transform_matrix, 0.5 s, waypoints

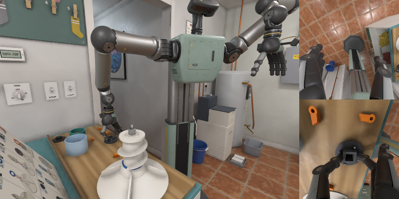R 37 -546 39, 0 0 -100, -61 80 0, 29, tips 0 -23 145, 23 84 143, 0 23 146, -23 86 142. L 382 152 412, 0 0 -100, 0 -100 0, 126, tips 0 76 145, 23 -74 147, 0 -74 147, -23 -74 147. Base. Camera 856 -541 425, -94 28 -20, 28 96 -1
right matrix: -0.796 -0.605 0.002 0.037 -0.605 0.796 0.005 -0.546 -0.004 0.003 -1.000 0.039; gripper: 0.029; thumb: 0.000 -0.023 0.145; index: 0.023 0.084 0.143; middle: 0.000 0.023 0.146; ring: -0.023 0.086 0.142
left matrix: 1.000 0.001 -0.002 0.382 0.001 -1.000 0.001 0.152 -0.002 -0.001 -1.000 0.412; gripper: 0.126; thumb: 0.000 0.076 0.145; index: 0.023 -0.074 0.147; middle: 0.000 -0.074 0.147; ring: -0.023 -0.074 0.147
base: 0.000 0.000 0.000

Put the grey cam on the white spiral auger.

right matrix: -0.714 -0.700 0.006 0.061 -0.700 0.714 0.002 -0.534 -0.005 -0.003 -1.000 0.082; gripper: 0.014; thumb: 0.000 -0.011 0.141; index: 0.023 0.089 0.139; middle: 0.000 0.003 0.139; ring: -0.023 0.089 0.140
left matrix: 1.000 0.001 -0.001 0.382 0.001 -1.000 0.000 0.152 -0.001 0.000 -1.000 0.412
